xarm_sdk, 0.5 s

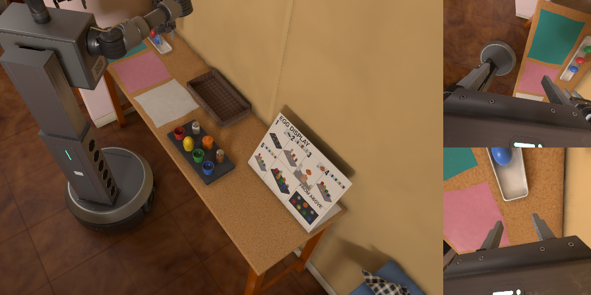R 561 -297 112, 0 0 -100, 70 -72 0, 61. L 400 105 351, 1 0 -100, 72 -70 0, 110. Camera -1042 -934 1486, 57 11 -82, 21 -98 1
right.set_servo_cartesian([561.1, -297.4, 111.6, -179.9, 0.0, 44.2])
right.set_gripper_position(475)
left.set_servo_cartesian([399.7, 104.8, 350.7, 179.8, -0.3, 45.9])
left.set_gripper_position(850)

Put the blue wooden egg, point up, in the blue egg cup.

right.set_servo_cartesian([639.7, -218.2, 98.5, -180.0, -0.1, 44.2])
left.set_servo_cartesian([400.4, 105.7, 350.2, 179.8, -0.2, 46.0])
